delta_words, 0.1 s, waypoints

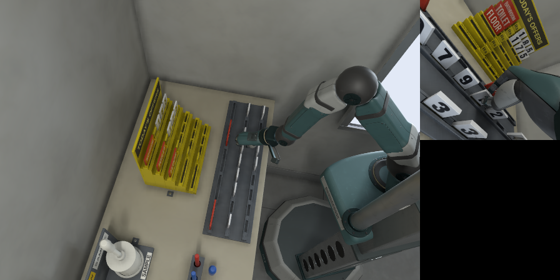R 165 1203 611, -6 97 23, -98 -11 18, 0, tips 15 38 124, 17 54 125, 6 44 70. Base. Camera 1245, 2 88 47, 100 -3 0

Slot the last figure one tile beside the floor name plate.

R left 10 up 60 tipleft 1t501511496i502490496m500500495 B500500500
